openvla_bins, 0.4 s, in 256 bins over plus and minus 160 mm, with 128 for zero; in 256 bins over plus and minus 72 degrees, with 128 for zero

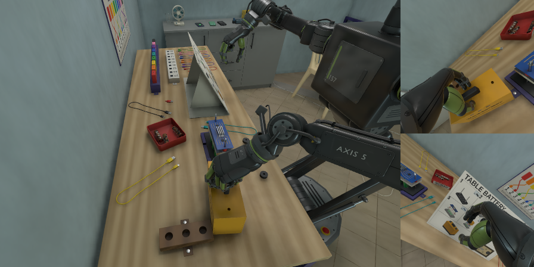R 140 -324 870, 1 76 65, -99 12 -12, 36, tips 15 21 124, 23 72 125, 7 72 125, -10 40 66, -21 40 59. L 68 129 530, 0 74 67, 100 -4 5, 35, tips 15 -22 124, 23 -72 125, 6 -72 125, -10 -40 66, -22 -39 60. Base. Camera 566, 0 -74 -67

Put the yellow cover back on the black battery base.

128 128 128 128 128 128 96 128 128 128 128 128 128 128 128 128 128 128 128 128 128 128 128 128 128 128 128 128 71 128 125 128 128 132 128 128 132 128 128 128 128 128 128 128 128 128 128
